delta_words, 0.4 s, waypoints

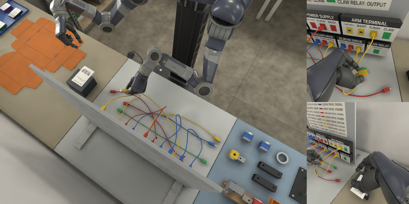R -396 785 641, 53 79 -32, -31 -17 -93, 12, tips 15 28 124, 15 66 126, 6 44 74, -10 40 66, -22 39 59. L -158 921 447, -60 80 3, 4 -1 100, 4, tips 15 -33 125, 16 -59 126, 7 -45 63, -10 -43 56, -22 -42 51. Base. Camera 1056, -2 92 38, 100 3 0

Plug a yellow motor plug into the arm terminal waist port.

R right 0 close 1t500500500i500500500m500500500r500500500l500500499 L left 10 up 28 near 44 ccw 29 close 4t502481494i503518493m500500500r500500500l500500500 B500500500
